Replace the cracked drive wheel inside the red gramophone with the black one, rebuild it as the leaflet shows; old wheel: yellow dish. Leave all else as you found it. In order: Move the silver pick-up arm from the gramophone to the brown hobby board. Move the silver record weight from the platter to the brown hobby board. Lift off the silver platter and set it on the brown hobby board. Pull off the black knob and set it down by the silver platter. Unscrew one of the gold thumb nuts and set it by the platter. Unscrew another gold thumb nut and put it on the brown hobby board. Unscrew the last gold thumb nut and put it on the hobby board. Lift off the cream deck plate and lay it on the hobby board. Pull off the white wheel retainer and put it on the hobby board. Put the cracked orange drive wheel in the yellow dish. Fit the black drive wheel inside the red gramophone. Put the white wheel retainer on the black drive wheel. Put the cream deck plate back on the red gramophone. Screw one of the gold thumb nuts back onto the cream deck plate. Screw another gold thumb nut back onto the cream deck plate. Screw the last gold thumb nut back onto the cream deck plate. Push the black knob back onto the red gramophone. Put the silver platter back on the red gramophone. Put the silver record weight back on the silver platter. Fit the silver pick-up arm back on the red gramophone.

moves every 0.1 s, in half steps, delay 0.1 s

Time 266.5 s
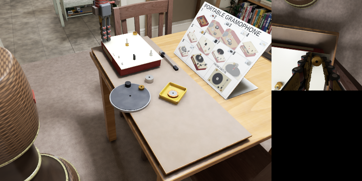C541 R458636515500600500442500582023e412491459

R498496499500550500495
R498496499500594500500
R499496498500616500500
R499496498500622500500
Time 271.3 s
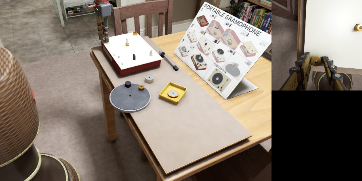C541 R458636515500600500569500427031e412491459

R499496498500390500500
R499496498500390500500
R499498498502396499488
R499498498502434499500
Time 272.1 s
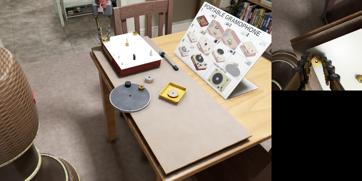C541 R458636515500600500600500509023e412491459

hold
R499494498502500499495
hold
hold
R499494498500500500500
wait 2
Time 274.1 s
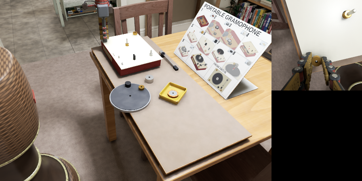C541 R458636515500600500513500401023e412491459

R501494496500554500500
R501494496500554500500
R499494496500552500500
R499496496499550498500
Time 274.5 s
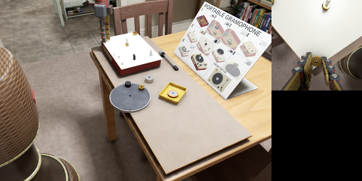C541 R458636515500600500479500402023e412491459

R499496498500500500500
hold
hold
hold
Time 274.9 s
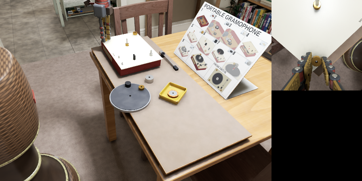C541 R458636515499600500469500405023e412491459

hold
R499496496500500500514
hold
hold
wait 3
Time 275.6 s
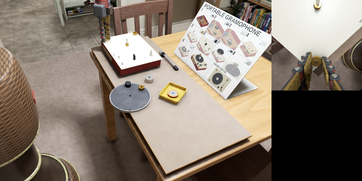C541 R458636515499600500469500405027e412491459

hold
hold
hold
hold
R499478498
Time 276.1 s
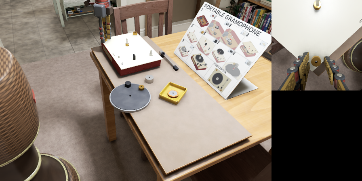C541 R458636515499600500469500405037e412491459

R499462496502498499500
R504454491502488499500
R508462477500476500500
R525472454500456500500
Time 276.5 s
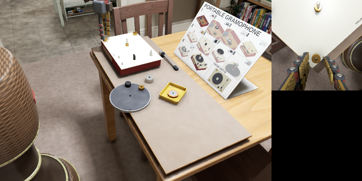C541 R458630514500600501475501403037e410486455

R536482428500436500500
R548490408500422500500
R552494401499414498500
R554498400499412498500
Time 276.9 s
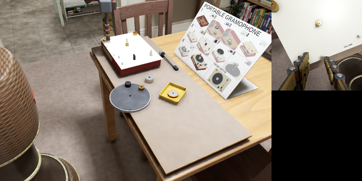C541 R465627501499600501515501401037e413483448

R552502401499412498500
R552506401499410498500
R551508399499410498500
R551508399499412498500
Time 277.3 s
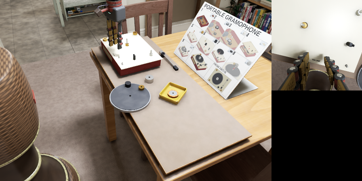C541 R477628481500600501572501431037e419482438

R552508401499412498500
R552510401499410498500
R554512400499410498500
R552514401499412496500
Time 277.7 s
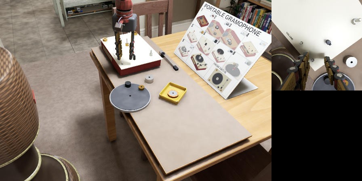C541 R489631457499600501600501498037e428484425

R552514401499412496500
R549516406497416497500
R545516415498422499500
R533516437499440498500
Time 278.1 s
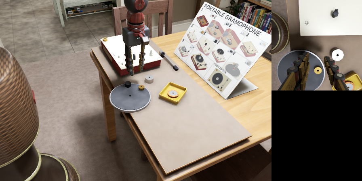C541 R499634439500600501586500551037e433486418

R522512459499460498500
R507506481498480499500
R501498496
R498496501499500498500
